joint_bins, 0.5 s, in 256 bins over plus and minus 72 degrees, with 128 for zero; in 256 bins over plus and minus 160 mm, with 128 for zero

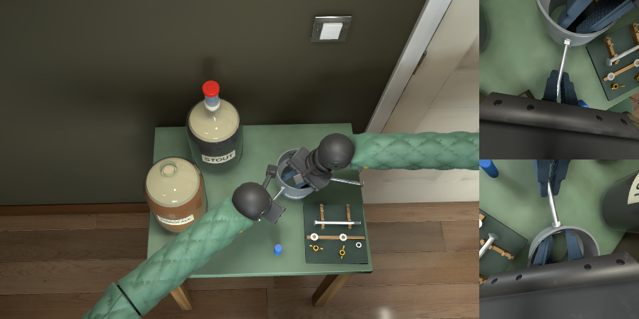R joints 96 22 -103 96 -83 51 119, 790 139 95, 9 45 -89, 71 60 37, 23. L joints 85 58 -91 117 -99 63 10, 740 206 86, 26 -32 -91, -77 -64 0, 8. Torso joints 553. Base. Camera 299 372 1297, 44 -8 -90, -19 -98 0

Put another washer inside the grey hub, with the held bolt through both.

128 129 128 127 128 128 127 57 128 128 128 128 128 128 128 0 128 128 128 128
